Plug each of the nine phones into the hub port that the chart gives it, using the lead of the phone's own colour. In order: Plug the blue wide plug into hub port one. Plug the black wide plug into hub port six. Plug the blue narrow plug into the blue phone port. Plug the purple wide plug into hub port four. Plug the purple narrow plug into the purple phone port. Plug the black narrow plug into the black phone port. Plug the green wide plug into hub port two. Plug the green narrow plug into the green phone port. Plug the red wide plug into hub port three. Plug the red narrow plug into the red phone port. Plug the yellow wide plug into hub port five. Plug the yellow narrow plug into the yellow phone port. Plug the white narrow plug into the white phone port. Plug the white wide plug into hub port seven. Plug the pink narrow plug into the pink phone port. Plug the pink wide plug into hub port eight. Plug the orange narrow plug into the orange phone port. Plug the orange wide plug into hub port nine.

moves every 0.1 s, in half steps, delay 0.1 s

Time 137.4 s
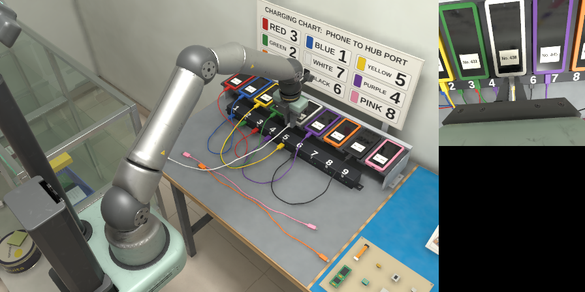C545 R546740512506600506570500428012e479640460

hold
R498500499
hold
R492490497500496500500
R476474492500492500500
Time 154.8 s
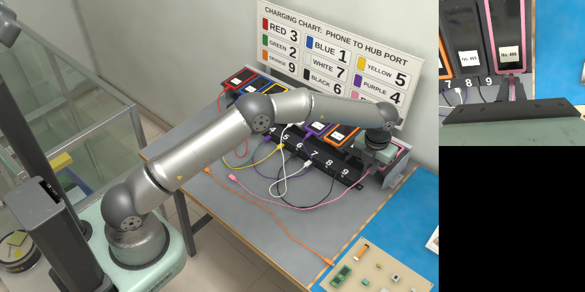C545 R599740455506600507570501428012e511656431

R513500513
R513500513
R515500514
R502502501500500500500
R502502501502500497500
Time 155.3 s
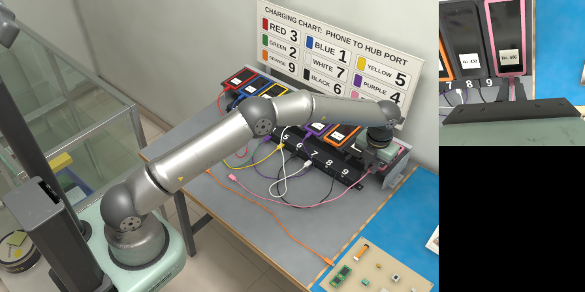C545 R600740456504600506570501428012e513660432

hold
hold
hold
hold
R500500500500500497500
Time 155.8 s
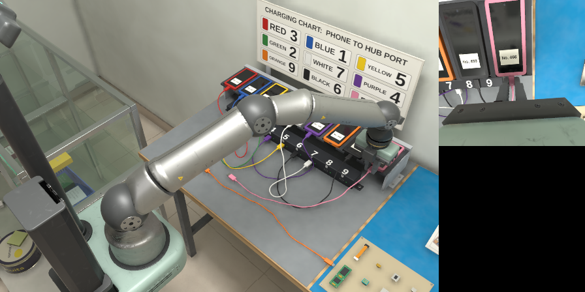C545 R600740456505600506570501428012e512658432

R497500498
hold
hold
hold
R498500499499500502513
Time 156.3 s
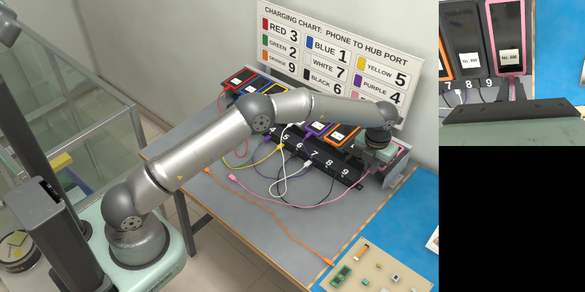C545 R600740456507600506570500428012e511656432

hold
hold
hold
R497488498
R492468494
R477460490
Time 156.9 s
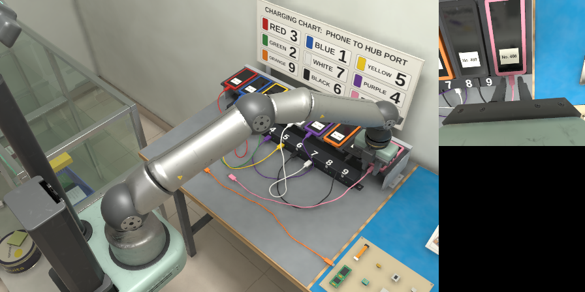C545 R599740456506600506570500428025e511656432

R460470489
R434482494500496500500
R403496501500490500500
R386502510500476500500
R385506518499458502500
